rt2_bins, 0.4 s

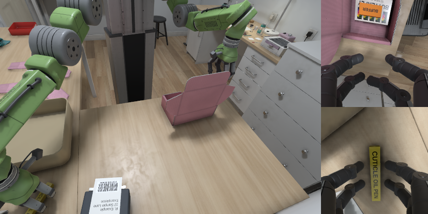R 538 -553 25, 0 0 -100, 67 74 0, 34, tips 18 -25 147, 18 25 147, -18 25 147, -18 -25 147. L 409 211 161, 0 0 -100, -100 -1 0, 35, tips 18 25 147, 18 -26 146, -18 -25 146, -18 -5 136. Base. Camera 806 -342 566, -58 39 -71, 48 87 8

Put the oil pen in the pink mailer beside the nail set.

0 128 128 122 128 128 128 188 128 128 127 128 128 127 128 128 128 128 128 128 128 128 128 128 128 128 183 128 128 128 128 128 128 128 128 128 128 128 128 128 128 128
